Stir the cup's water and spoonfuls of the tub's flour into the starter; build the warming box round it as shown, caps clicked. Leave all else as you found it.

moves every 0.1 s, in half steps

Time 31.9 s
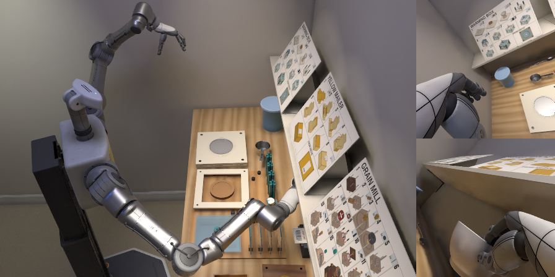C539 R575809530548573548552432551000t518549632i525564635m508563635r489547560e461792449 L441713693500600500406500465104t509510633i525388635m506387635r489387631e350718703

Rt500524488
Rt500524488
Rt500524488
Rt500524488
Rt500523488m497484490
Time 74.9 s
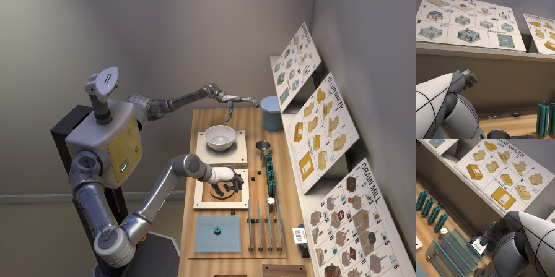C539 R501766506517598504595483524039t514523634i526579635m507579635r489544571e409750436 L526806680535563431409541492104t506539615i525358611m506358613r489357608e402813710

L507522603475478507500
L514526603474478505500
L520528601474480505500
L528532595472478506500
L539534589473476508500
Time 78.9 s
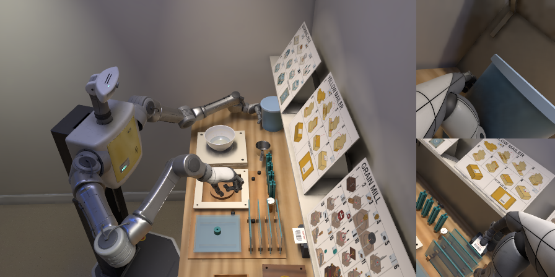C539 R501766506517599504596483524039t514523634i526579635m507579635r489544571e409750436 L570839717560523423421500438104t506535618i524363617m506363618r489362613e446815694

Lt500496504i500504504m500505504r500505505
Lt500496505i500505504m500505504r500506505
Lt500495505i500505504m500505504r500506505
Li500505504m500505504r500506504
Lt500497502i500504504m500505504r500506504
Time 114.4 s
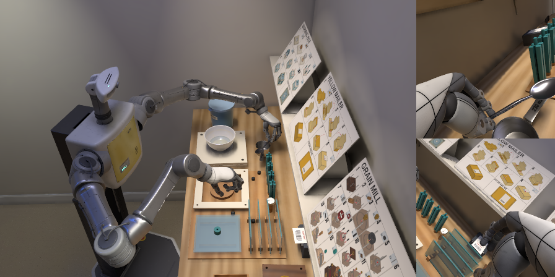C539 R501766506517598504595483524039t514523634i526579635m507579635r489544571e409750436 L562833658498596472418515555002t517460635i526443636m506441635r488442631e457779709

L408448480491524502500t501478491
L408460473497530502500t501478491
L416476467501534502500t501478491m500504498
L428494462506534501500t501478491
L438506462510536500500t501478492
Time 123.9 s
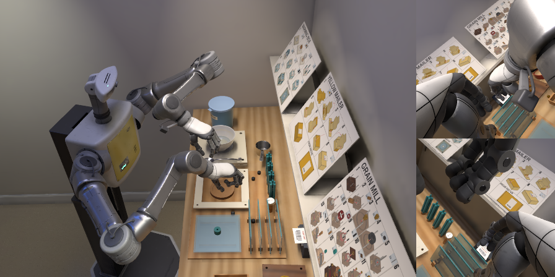C539 R502767517516598506594483529039t514523634i526579635m507579635r489544571e414750445 L482742536516599495406516531022t515469634i524431636m507430635r489429631e484700632

B462532550
B456536557
B453539562
B451541564
B451541563
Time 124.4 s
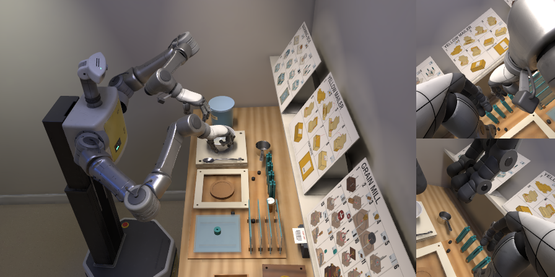C539 R496766576515598509586483548039t514523634i526579635m507579635r489544571e425750485 L472741591517599498402517510022t515469634i524431636m507430635r489429631e455700682

B453539561
B458535556
B464531548
B472525537
B480518527
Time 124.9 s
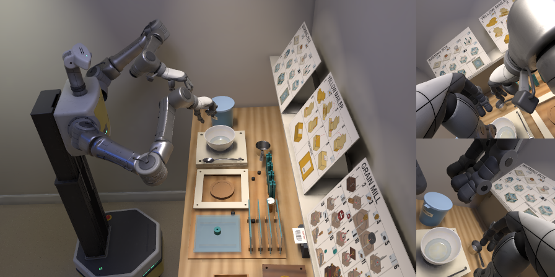C539 R480766626513599511575483564039t514523634i526579635m507579635r489544571e429750523 L454741637517599501402517490022t515469634i524431636m507430635r489429631e419701722

B489509515
hold
hold
hold
hold
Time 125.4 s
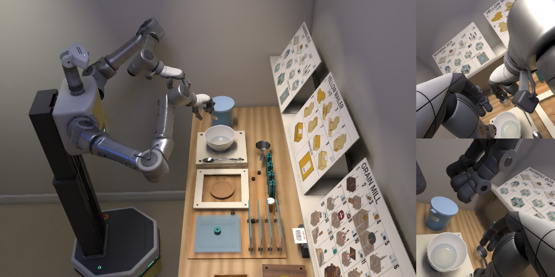C539 R478767631512599512573483566039t514523634i526579635m507579635r489544571e429750528 L452742641516599502402517488022t515469634i524431636m507430635r489429631e414701727

hold
hold
hold
hold
Li500499499
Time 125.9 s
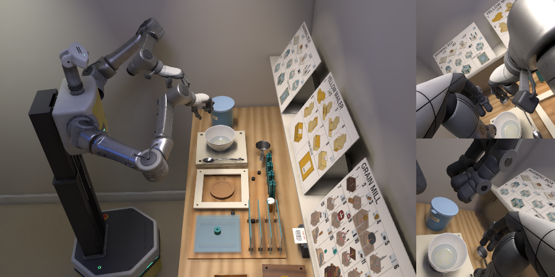C539 R477766631513598512573483566039t514523634i526579635m507579635r489544571e429750527 L451741641517599502402517488022t515469634i524431636m507430635r489429631e414700727

Lt499508502i501488500m500495501r500499500
Lt495531502i502463497m500475501r500487501
Lt492555492i501443487m500449492r500461497
Lt492557483i499443479m500439481r500440485
L497498502t495541480i498465481m499453477r500447480
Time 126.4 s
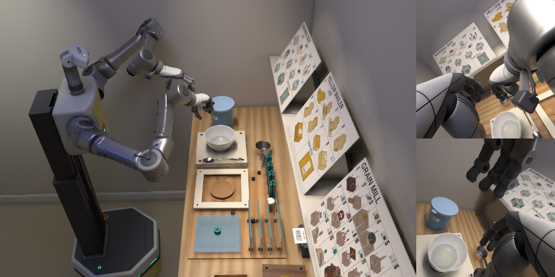C539 R477766631513598512573483566039t514523634i526579635m507579635r489544571e429750527 L451741641517599502402517488104t508518630i526376625m507383629r489393629e414700726

Li499482487
Lm500490492
Lt500503496r500492494
hold
hold
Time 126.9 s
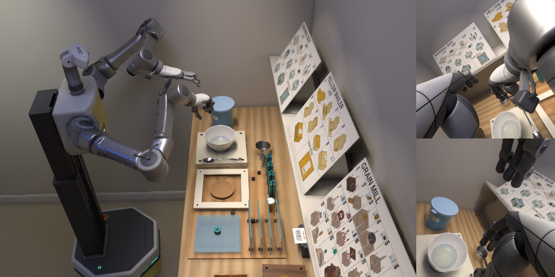C539 R477766631513598512573483566039t514523634i526579635m507579635r489544571e429750527 L451741641517599502402517488104t506539615i525358612m507357612r489358610e414700727

L516496501493502501500
L536494497487506503500
L557492499480510503500
L573492499475512504500
L585494502468514505500
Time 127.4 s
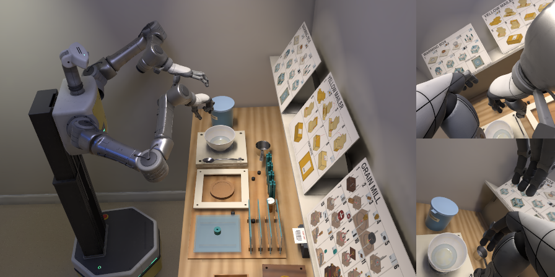C539 R478767631513598512573483566039t514523634i526579635m507579635r489544571e429750527 L463740639513598488401512493104t506539615i525358612m507357612r489357609e416708731

L589494504465514504500
L590494508463514501500e510562533
L589496510462514499500e511562524
L584502511462512499500e514568517
L580506509460508498500e514570512
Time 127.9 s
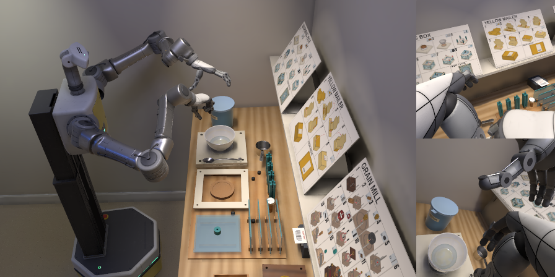C539 R477767631513598512573483566039t514523634i526579635m507579635r489544571e429750527 L488739639505590456400507503104t506539615i525358612m507357612r489357609e419724738

L577510508459506496500e511572511
L573514506459504494500
L566520507461498492500
L560526509461494492500
L554532514460492491500
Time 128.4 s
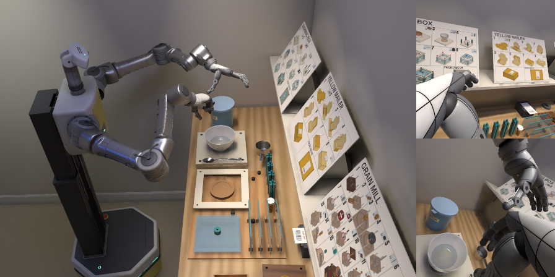C539 R478766631513598512573483566039t514523634i526579635m507579635r489544571e429750527 L506743639506571430401512503104t506539615i525358612m507357612r489357609e422742740

L550538522461490489500
L546546533463486491500
L539554543464482490500
L529560556467480490500
L520566565468478492500
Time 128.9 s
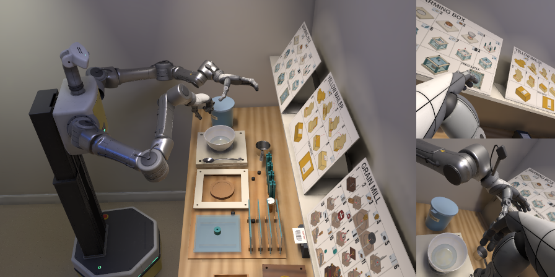C539 R478767631513598512573483566039t514523634i526579635m507579635r489544571e429750527 L520754647521544413403518486104t506539615i525358612m507357612r489357609e419771741

L512568577469474493500
L501568586472474494500
L492564590476474496500
L486560592479474499500
L477556594482474499500e438586495
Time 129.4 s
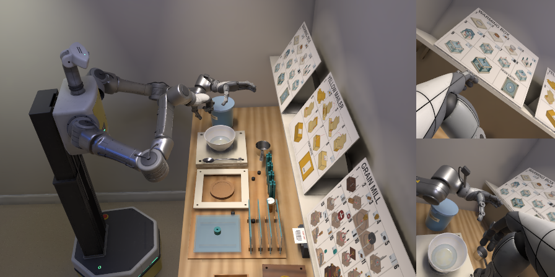C539 R477766631513598512573483566039t514523634i526579635m507579635r489544571e429750527 L522772672545520413411516458104t506539615i525358612m507357612r489357609e404803740

L471552593486476501500e436574499
L466548593487478503500e439568497
L463548592487478503500e438562495
L459548590490476503500e436554499
L454548587492478503500
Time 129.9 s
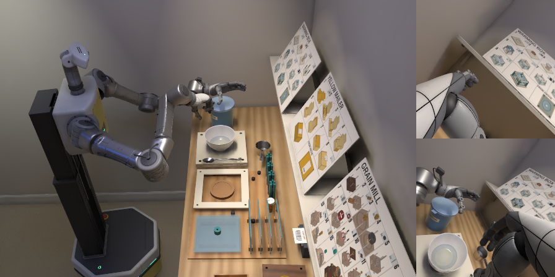C539 R477766631513598512573483566039t514523634i526579635m507579635r489544571e429750527 L514786698563512423422508438104t506539615i525358612m507357612r489357609e386821741

L451552584494480502500
L450556579495482504500
L448560573496484505500
L446566567498486507500
L443572560501488507500e429528507
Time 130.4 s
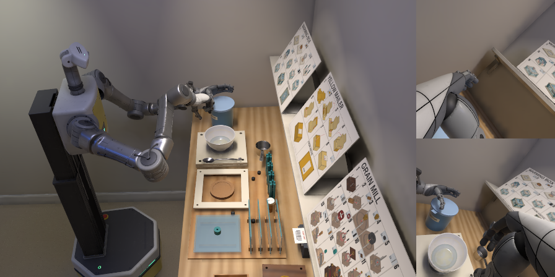C539 R477766631513598512573483566039t514523634i526579635m507579635r489544571e429750527 L503800717573513433432503426104t506539615i525358612m507357612r489357609e367832742

L442576553502490506500e429524507
L445580543502494506500
L449582535503496508500
R497498500 L457576529503498508500
L463564521504500505500
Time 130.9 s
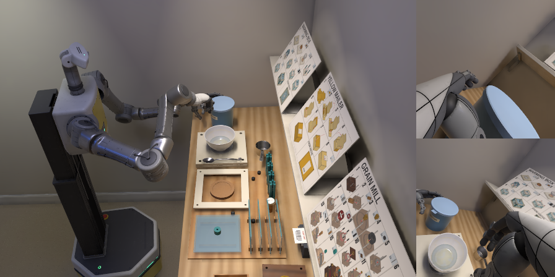C539 R477766631513598512573483566039t514523634i526579635m507579635r489544571e429750527 L489823730577520439438500422104t506539615i525358612m507357612r489357609e348838743

L473546514502500503500
L482530509
L491514505501500502500
hold
hold
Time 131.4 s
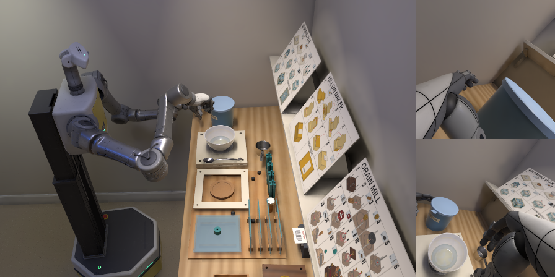C539 R477766631513598512573483566039t514523634i526579635m507579635r489544571e429750528 L484832733576523439438500422104t506539615i525358612m507357612r489357609e343839742

hold
hold
L498496497
hold
hold
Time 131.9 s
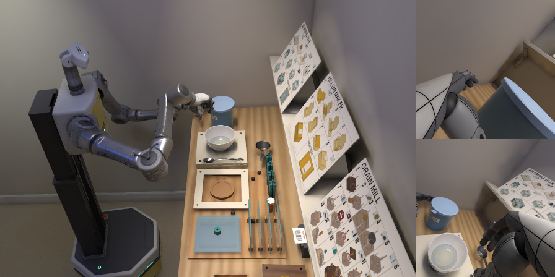C539 R477766631513598512573483566039t514523634i526579635m507579635r489544571e429750528 L484832733576523439438500422104t506539615i525358612m507357612r489357609e343839742

L499498498
hold
hold
L508504491
L519510482
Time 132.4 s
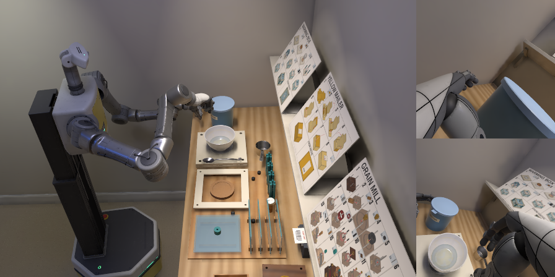C539 R477766632513598512573483566039t514523634i526579635m507579635r489544571e429750528 L485833732576523439437500422104t506539615i525358612m507357612r489357609e344839741

L527512476
L530514474500498500500
L530516474
L529514475
L522510480
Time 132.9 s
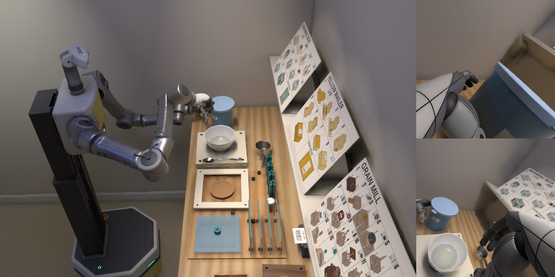C539 R477766631513598512573483566039t514523634i526579635m507579635r489544571e429750528 L493837726576523440438500422104t506539615i525358612m507357612r489357609e352842732

L516506485
L507504492
hold
hold
Lt500499501i500502502m500502502r500503502
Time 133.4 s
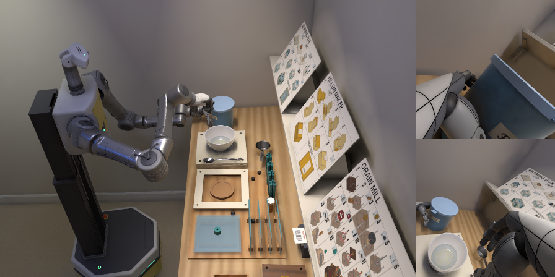C539 R477766631513598512573483566039t514523634i526579635m507579635r489544571e429750528 L495838724576523440438500421104t506539615i525358612m507357612r489357609e355842730

Lt500495503i500505505m500505505r500506505
Li500505505m500505505r500506505
Lt501494504i500505505m500506505r500505505
Lt500496506i500506505m500506505r500504504
Lt500495506i500506505m500505505r500504504
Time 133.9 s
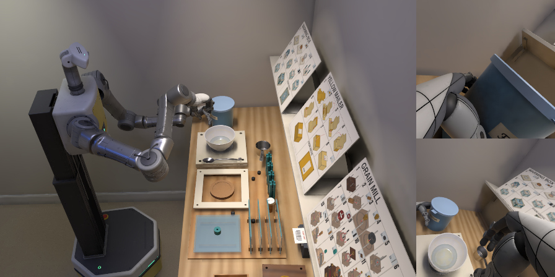C539 R477766631513598512573483566039t514523634i526579635m507579635r489544571e429750527 L495838724576523440438500421104t506532620i525365619m507364619r489364615e355842730

Lt500495505i500506505m500505504r500505504
Lt501494503i500505504m500505504r500505504
Li500505504m500506504r500505504
Li500505504m500505504r500504504
Lt500499500i500505504m500505504r499505504
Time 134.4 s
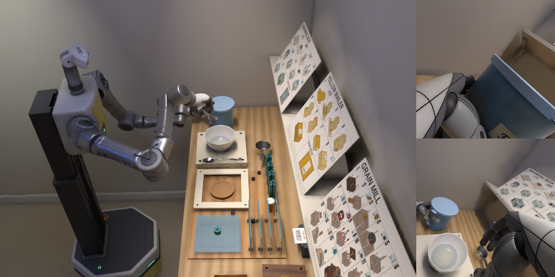C539 R477766631513598512573483566039t514523634i526579635m507579635r489544571e429750528 L495838724577523440438500421104t507525626i524372626m507373626r489371621e355842730

Li500501500m500505504r499505504
Lm500505504r500506504
Lt500498500m500505503r500505503
Lt501495501m500501500r500506503
Li500499500r500505503
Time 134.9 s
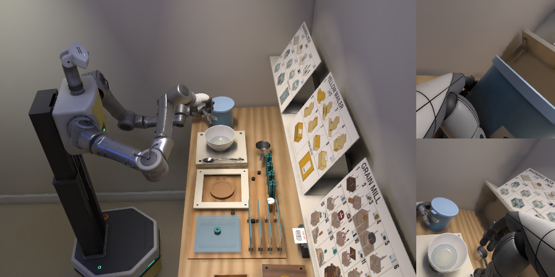C539 R477766631513598512573483566039t514523634i526579635m507579635r489544571e429750528 L495838724577523440438500421104t507523626i525374626m507378631r489379627e355842730

Lt501496502r500505503
Lt500495503r500504503
Lr500499499
Lt500495501i500504502m500502500
Lt500482503i500511504m500506501
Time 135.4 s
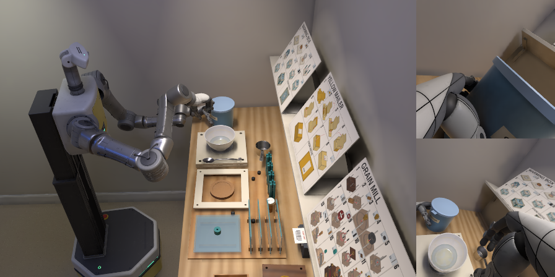C539 R477766631513598512573483566039t514523634i526579635m507579635r489544571e429750528 L495838724576523440438500421104t508517629i525373626m507378629r489381628e355842730

Lt500468504i500518506m500510502r500504501
Lt500466504i499518505m500512502r500507502
Lt499467504
Lt499467504m499512502
Lt499467504
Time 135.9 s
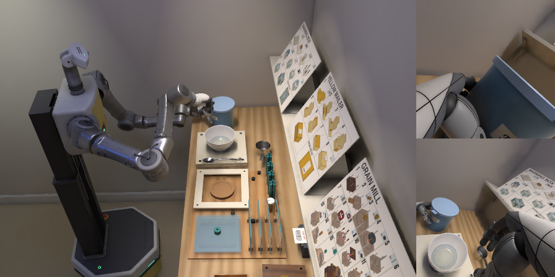C539 R477766631513598512573483566039t514523634i526579635m507579635r489544571e429750528 L495839724577523440438500421104t508514629i525377628m507379630r488381628e355842730

Lt499467504
Lt499467504
Rt499496501i499505502m500495498 Lt499467504i500517505m500512502
Rt498486502i497516503m499482486 Lt499467503
Rt496476501i493526501m499469465 Lt499467503
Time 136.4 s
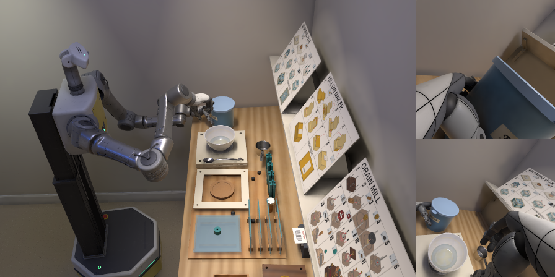C539 R477766631513598512573483566044t513518635i525586637m506572631r489544571e429750528 L495839724576523440438500421104t508514630i525377628m507379630r488381628e355842730

Rt496475499i493524498m500475455 Lt499467503
Rt497479497i494517496m501488462 Lt499467503
Rm501497483 Lt498467503
Ri498505498m500499493 Lt498467503r501507502
Rm500500496 Lt498468503
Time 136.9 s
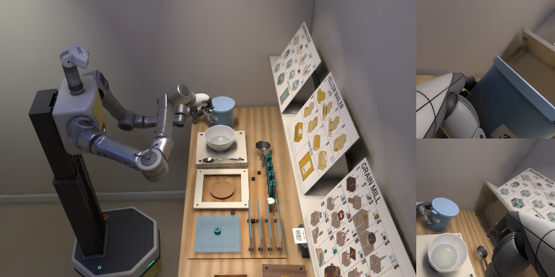C539 R477766631513598512573483566071t509490633i517609635m506546584r489544571e429750527 L495839724576523440438500421104t509513630i525377628m507378630r489381628e355842730

Rt500503501i499500500 Lt498468502
R496502505496496495500t501507501i500497500 Lt498468502
R494508512492490493500t502510501i500493500 Lt498468502
R492512522487486490500t502511500i500491500 Lt498468502m500513502
R492516529482482486500t502509500i500490500 Lt498469502r500508502
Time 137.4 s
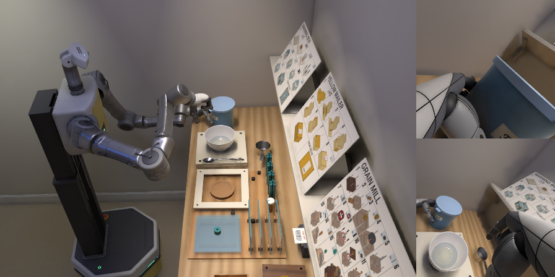C539 R477768634517598507568483572058t510500634i516601636m506547580r489544571e431750530 L495839724576523440438500421104t509513631i525377627m507378630r489380628e355842730

R492520532479478483500t502509500i500490500 Lt498469502
R490522536478476482500t502509500i500489500 Lt497469502
R489524534478476482500t502510500i500490500 Lt497469502
R489522534478476482500t502510500i500489500 Lt497469502
R489522534478476482500t502510500i500489500 Lt497469502
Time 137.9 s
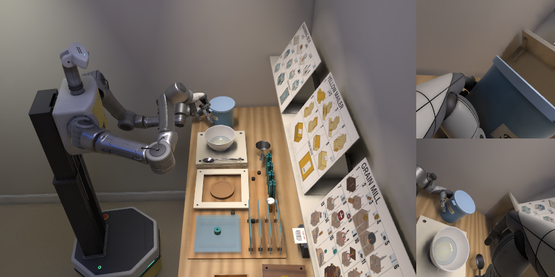C539 R476775643533594492548491587036t513514634i516585636m506547580r489544571e436750539 L495839724576523440438500421104t509513631i525377627m507378630r489380628e355842730

R489524534478476482500t502509500i500489500 Lt497469502
R489524534478476482500t501508500i500494500 Lt497469502
R489524534478476482500t501507500i500495500 Lt497469502
R490524533478476482500t499501500i500493499 Lt497469502
R489524534478476482500t501512497i502482495m500500498r500500498 Lt497469502
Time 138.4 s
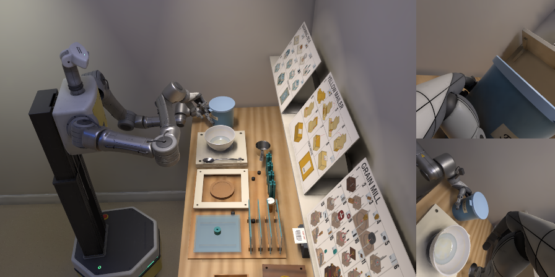C539 R474781652552584482526504596019t514526634i517574636m507547580r489544571e440750550 L495839724576523440438500421104t509513631i525377627m507378630r489380628e355842730

R487524533478476482500t500501500i499500500m500500501r500500501 Lt497469502
R489524531478476482500t500504499i500499500m500500501r500500501 Lt497469502
R490524533478476482500t499497501i498510502 Lt496470502r501509503
R490526533476476483500 Lt496470502m500514502
R491526530476476483500 Lt496470502
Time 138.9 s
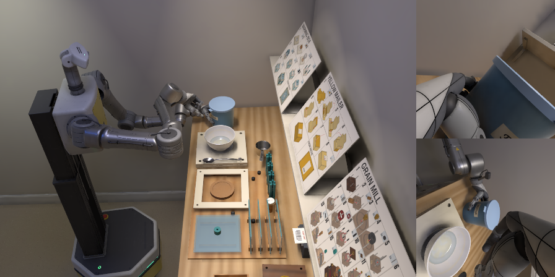C539 R473788661569569479506523597015t515529634i516572635m507547581r489544572e443750561 L495839724576523440438500421104t509513631i525377628m507378630r489380628e355842730

R489524529478476482500 Lt496470502r500510503
R489526529479476483500 Lt496470502
R491526530479476483500 Lt496470502m499514503
R491524530478476482500 Lt496470502
R491524530478476482500e507490538 Lt496470502
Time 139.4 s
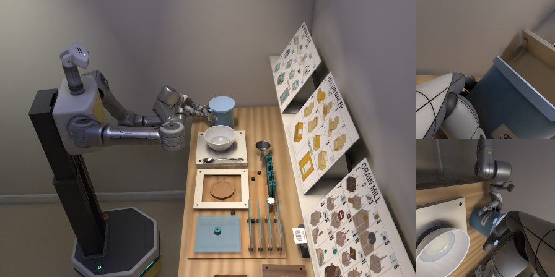C539 R472795670584552484490544589016t515528634i516574635m507547581r489544572e445750571 L495839724577523440438500421104t509513631i525377628m507378630r489380628e355842730

R492524529478476482500e504492538 Lt496470502
R492524529478476482500 Lt496470502
R491526527476476483500 Lt496470502m500514502
R491524527478476482500 Lt496470502
R491524527479474483500 Lt496470502
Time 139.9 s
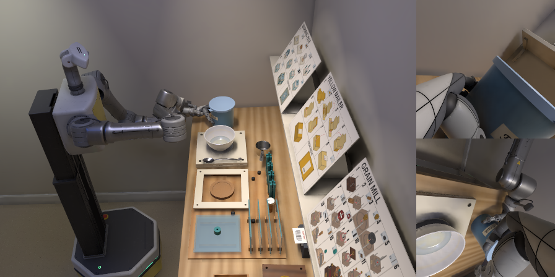C539 R470801679594534495481565574016t515528634i516574635m507547581r489544572e446748582 L495839724577523440438500421104t509513631i525377628m507378630r489381628e355842730

R494524528478476484500 Lt496470502
R495524526478476482500 Lt495470502
R494524528478476482500 Lt495470502
R492524526478476482500 Lt495470502r501510503
R494522525478476482500 Lt495471502
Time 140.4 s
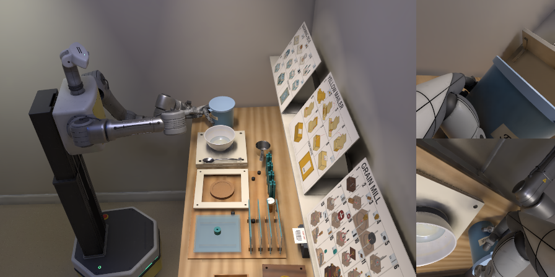C539 R470808688598518511479582553016t515528634i516574635m507547581r489544572e445748593 L495839724576523440438500421104t509513631i525377628m507378630r489380628e355842730

R495522526476474483500 Lt495471502
R497522525476476483500 Lt495471502r500509502
R497520522479476483500 Lt495471502
R497518522479476483500 Lt495471502
R500518520476476483500 Lt495471502r501510503
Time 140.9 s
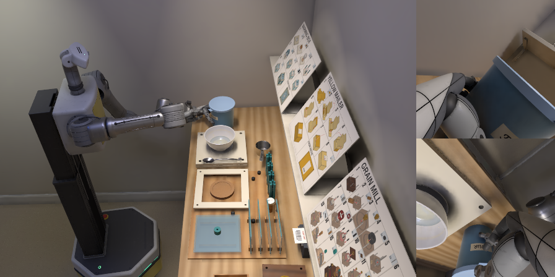C539 R469814696595506531484594529016t515528634i516574635m507547581r489544572e444746602 L495839724577523440438500421104t509513631i525377628m507378630r489380628e355842730

R502514519476476483500 Lt495471502i499518505
R505510516478474482500 Lt495471502
R507508515479476483500 Lt495471502
R507506509481480485500e493480521 Lt495471502r500509503
R506502505483484488500 Lt495471502
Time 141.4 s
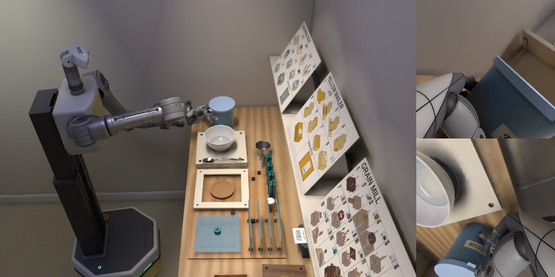C539 R471817702586499551497600507016t515528634i516574635m507547581r489544572e442742609 L495839724576523440438500421104t509513631i525377628m507378630r489380628e355842730

R505500504488488491500 Lt495471502
R506498501494492495500 Lt495471502r500508502
R503498498496496498500 Lt495471502
Lt495471502
Lt495471502r501509502
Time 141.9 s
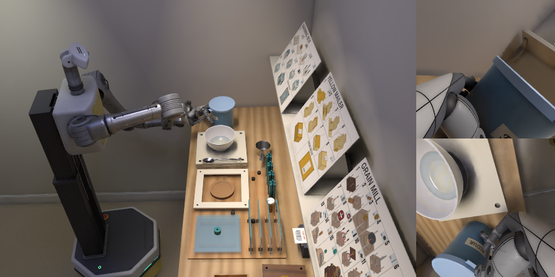C539 R472817703582499557501600500016t515528634i516574635m507547581r489544572e441740610 L495839724576523440438500421104t509513631i525377628m507378630r489380628e355842730

Lt495471502
Lt495472502r501510503
Lt494472502r500511503
R498498497 Lt494472502
R496496495 Lt494472502r500510503
